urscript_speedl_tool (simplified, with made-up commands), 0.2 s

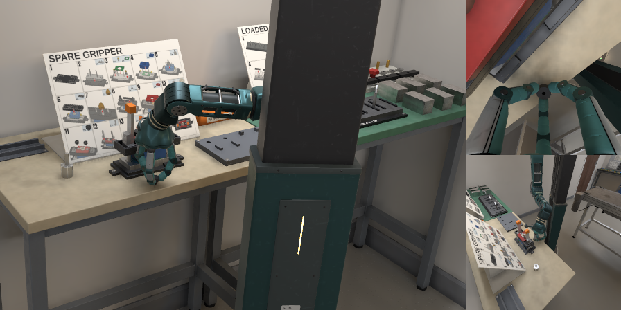R -141 795 1542, 0 100 0, 80 0 -60, 20, tips 0 -17 152, 16 9 152, -16 9 152. Base. Camera 821, 3 42 91, 100 -8 0

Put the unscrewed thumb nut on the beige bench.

speedl(in_tool([0.000, -0.004, 0.025, 0.00, 0.00, 0.00]), a=5)
rq_move(247)
set_thumb([0.000, 0.000, 0.000])
set_index([0.000, 0.000, 0.000])
set_middle([0.005, 0.000, 0.000])
set_base([0.000, 0.000, 0.00])
